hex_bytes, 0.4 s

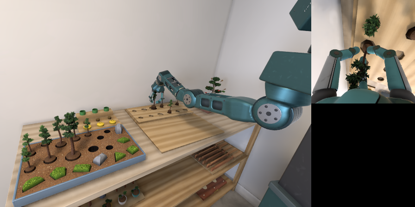R 33 396 1040, -13 97 19, 18 21 -96, 23, tips 0 -19 152, 17 10 152, -17 10 152. Base. Camera 477, 4 37 93, 99 -10 0

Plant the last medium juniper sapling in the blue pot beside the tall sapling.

800800800800800800EA880083980A7E17EC8158297EE815800800800
